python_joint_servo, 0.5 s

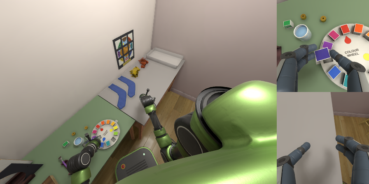R joints 3 -10 119 -8 -61 125, 501 -349 881, 25 -66 -71, -83 -53 19, 60, tips 0 -39 146, 12 38 147, -12 38 147. L joints -2 -37 139 24 -65 86, 362 210 873, 54 28 -79, 22 -96 -19, 30, tips 0 24 146, 12 -22 146, -12 -24 147. Torso joints 612. Base. Camera 98 -33 1611, 56 -27 -79, -43 -90 0
right.servo_j([0.058, -0.180, 2.080, -0.143, -1.069, 2.175])
right.gripper.move(0.060)
right.move_thumb(0.000, -0.039, 0.146)
right.move_index(0.012, 0.038, 0.147)
right.move_middle(-0.012, 0.038, 0.147)
left.servo_j([-0.040, -0.651, 2.422, 0.426, -1.141, 1.503])
left.gripper.move(0.030)
left.move_thumb(0.000, 0.024, 0.146)
left.move_index(0.012, -0.022, 0.146)
left.move_middle(-0.012, -0.024, 0.147)
torso.move(0.612)
base.move(0.000, 0.000, 0.000)

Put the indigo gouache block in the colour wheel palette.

right.gripper.move(0.059)
right.move_index(0.012, 0.037, 0.146)
left.servo_j([-0.058, -0.688, 2.316, 0.496, -1.015, 1.381])
left.gripper.move(0.015)
left.move_thumb(0.000, 0.021, 0.145)
left.move_middle(-0.012, -0.020, 0.146)
